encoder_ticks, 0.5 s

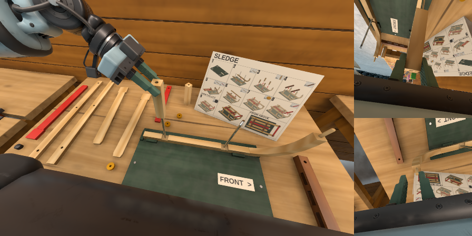R joints 157 71 -105 111 -70 105 42, 421 -384 311, -1 0 -100, 1 100 0, 24. L joints 145 55 -102 116 -47 56 142, 445 113 313, 0 -70 -72, 100 0 0, 28. Torso joints 379. Base. Head 10 52. Camera 198 13 513, 60 11 -79, 18 -98 0
3839,2852,852,3308,1248,3247,2521,24,3701,2672,891,3362,1515,2680,3663,28,379,0,0,2048,2164,2641

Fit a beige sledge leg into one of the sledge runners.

3840,2852,853,3308,1249,3248,2521,24,3632,2681,832,3400,1446,2591,3631,0,378,0,0,2048,2164,2642
